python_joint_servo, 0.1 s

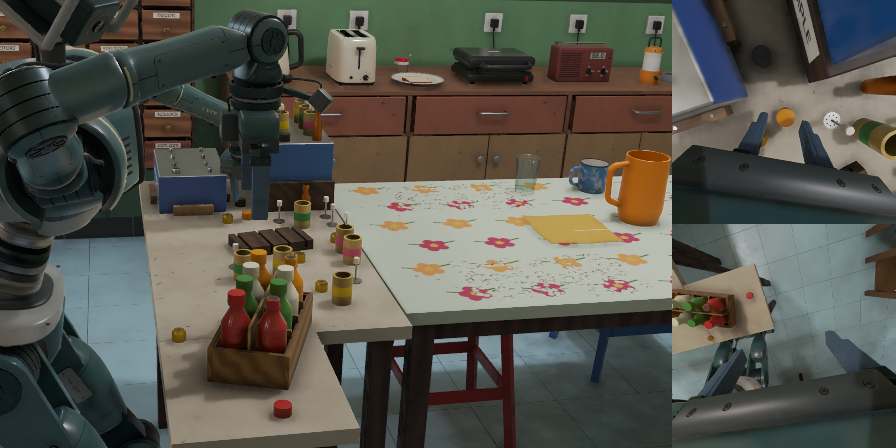R joints 10 118 15 115 -53 100 -151, 306 -371 429, 0 0 -100, 0 -100 0, 110. L joints 78 72 -111 51 -82 54 42, 419 688 55, 9 21 -97, 87 -49 -2, 44. Torso joints 406. Base. Camera 157 -1558 838, 20 91 -35, 98 -20 5
right.servo_j([0.182, 2.063, 0.267, 2.000, -0.928, 1.745, -2.633])
right.gripper.move(0.110)
left.servo_j([1.357, 1.248, -1.929, 0.893, -1.439, 0.938, 0.740])
left.gripper.move(0.044)
torso.move(0.406)
base.move(0.000, 0.000, 0.000)

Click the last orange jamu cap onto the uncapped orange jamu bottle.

right.servo_j([0.181, 2.063, 0.268, 1.999, -0.928, 1.745, -2.633])
left.servo_j([1.349, 1.242, -1.927, 0.886, -1.435, 0.933, 0.739])
